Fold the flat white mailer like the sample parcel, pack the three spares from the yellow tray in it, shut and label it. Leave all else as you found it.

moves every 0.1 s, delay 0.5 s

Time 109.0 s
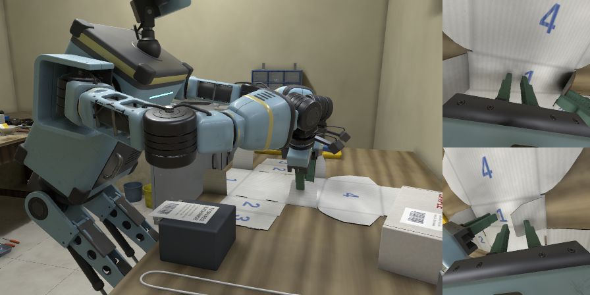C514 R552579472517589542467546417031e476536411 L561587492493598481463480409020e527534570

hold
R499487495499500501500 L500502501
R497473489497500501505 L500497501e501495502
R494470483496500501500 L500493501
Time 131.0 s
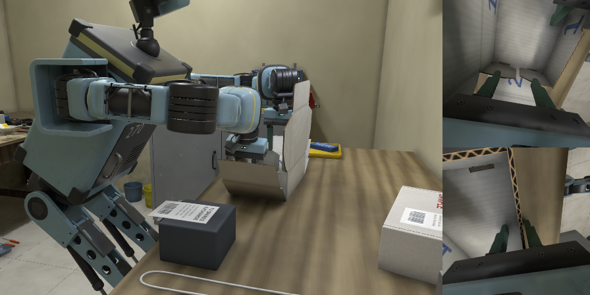C514 R517586504502597522406494534033e486523423 L546571525502600500408501540065e529527600

R502442497501498502500e497467498
R501439492500495501510
R500450475498486499500
R500463458497477498506 L501510499500501501505
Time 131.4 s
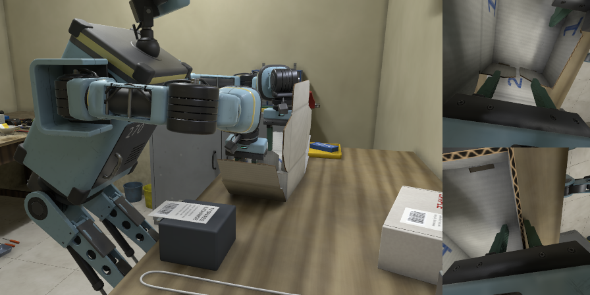C514 R517586504502598522406494534035e486523422 L546571525501600500408501540065e529527600

R500472449497472498500 L501510500
R500476447496470498505 L501512501501500502500
R499478447496469498500
R498481447496469498500
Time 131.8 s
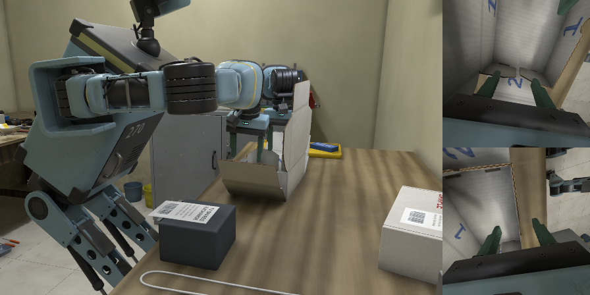C514 R517562501499598522404493528065e483510419 L546571525501600500408501540065e529527600

R494487445496470497500
R490493442496470497500e468500474
R485499441496469498500
R483504441496469498500
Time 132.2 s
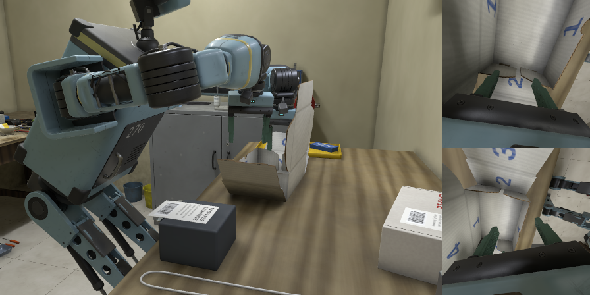C514 R516550480496599516401498487076e473508408 L546571525502600499409502540069e529527600

R484513445496470498500
R487524454496471497500
R494541474497476498500
R500552493498482499500e491518495
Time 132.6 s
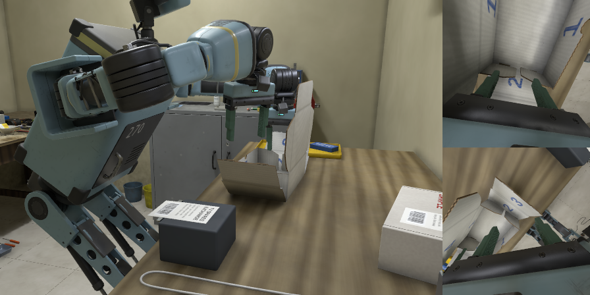C514 R511544455496600509417502445076e459508397 L546571525502600499409502540069e529527600

R502537502499490499500e498509499 L501512501
Re498503499
R501501500
hold
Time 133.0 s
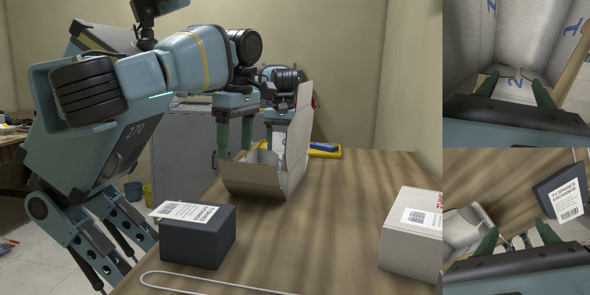C514 R504552434499600502448501415076e445516389 L546571525502600499409502540069e529527600

hold
hold
hold
R502501500
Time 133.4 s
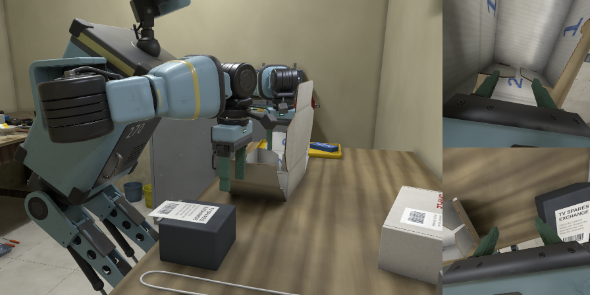C514 R504564434500600500459501409076e444519388 L546571525502600499409502540069e529527600

R503501500
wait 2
R502501499
hold
R503500502
R508492512499499501500
